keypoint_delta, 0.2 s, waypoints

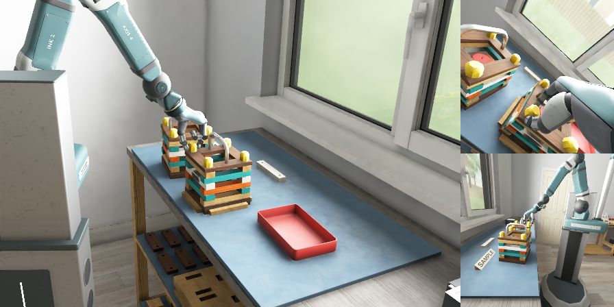R -96 537 1353, -1 100 5, 89 -2 46, 12, tips 16 27 124, 16 64 125, 6 43 72. Base. Camera 714, 1 38 92, 100 -3 0

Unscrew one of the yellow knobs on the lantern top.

R474504525565492452534492454t500510497i502491497m500500498 B500500500
